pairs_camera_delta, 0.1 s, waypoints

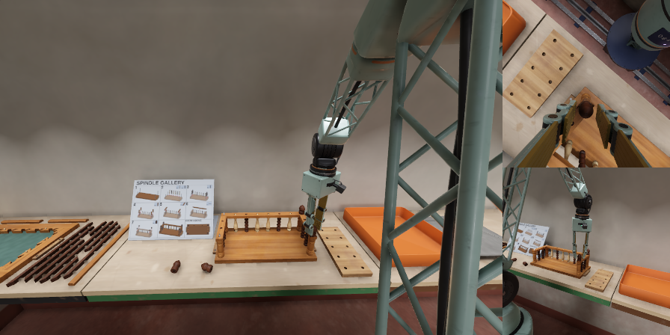R 258 242 692, 0 94 34, -83 19 -53, 43. Base. Head -21 20. Camera 1482, 0 -94 -34

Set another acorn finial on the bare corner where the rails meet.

position x=-31 y=-48 z=-19 rotation rx=+1.7 ry=-10.6 rz=-2.5 grip=+9 | base forward=+0 left=+0 turn_left=+0.0 | head pan=+0.4 tilt=+0.0
